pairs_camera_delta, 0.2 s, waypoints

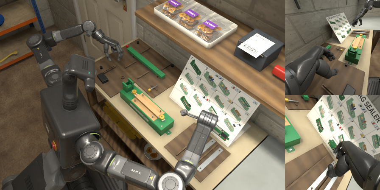R 281 163 1286, -4 69 72, 43 -64 63, 27, tips 16 17 109, 16 75 107, 6 44 73, -10 40 65, -21 40 59. L -159 -204 1530, 16 93 34, -98 12 14, 35, tips 15 -22 124, 23 -72 125, 6 -72 125, -10 -40 66, -22 -39 59. Base. Camera 2000, 0 -63 -77

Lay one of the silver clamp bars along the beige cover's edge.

R: position x=+52 y=+40 z=-5 rotation rx=-1.0 ry=-3.2 rz=-3.8 grip=-6 thumb thumb_x=+0 thumb_y=+2 thumb_z=-2 index index_x=+1 index_y=-2 index_z=+0 middle middle_x=+0 middle_y=+0 middle_z=-1 ring ring_x=+0 ring_y=+0 ring_z=-2 little little_x=+0 little_y=-1 little_z=-1 | L: position x=+0 y=+0 z=+0 thumb thumb_x=+0 thumb_y=+0 thumb_z=+0 index index_x=+0 index_y=+0 index_z=+0 middle middle_x=+0 middle_y=+0 middle_z=+0 ring ring_x=+0 ring_y=+0 ring_z=+0 little little_x=+0 little_y=+0 little_z=+0 | base forward=+0 left=+0 turn_left=+0.0
